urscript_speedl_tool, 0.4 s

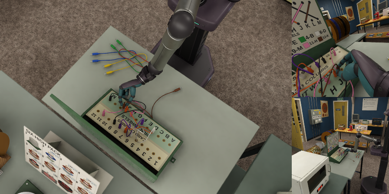R -115 1279 399, -22 48 -85, -97 -17 15, 2, tips 15 34 124, 16 58 125, 7 45 64, -10 42 57, -22 42 52. Base. Camera 2192, -1 95 32, 100 1 0

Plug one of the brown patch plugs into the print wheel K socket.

speedl(in_tool([0.000, 0.021, -0.009, 0.00, 0.00, 0.00]), a=5)
rq_move(255)
set_thumb([0.000, 0.000, 0.000])
set_index([0.000, 0.000, 0.000])
set_middle([0.000, 0.000, 0.000])
set_ring([0.000, 0.000, 0.000])
set_little([0.000, 0.000, 0.000])
set_base([0.000, 0.000, 0.000])
